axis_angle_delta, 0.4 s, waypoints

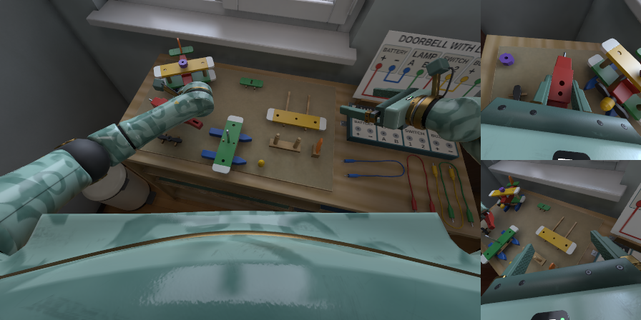R 454 -322 1020, 71 42 -57, 50 -86 0, 110. L 546 248 890, 42 67 -62, 86 -50 4, 36. Base. Camera 104 0 1419, 41 0 -91, 0 -100 0

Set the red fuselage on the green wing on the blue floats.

right position: 0.0 0.0 0.0; rotation: -0.85 -0.16 -0.49 0.1
left position: -1.3 -2.6 3.4; rotation: -0.03 -0.19 -0.98 30.6; gripper: 2.6
base: 0.0 0.0 0.0
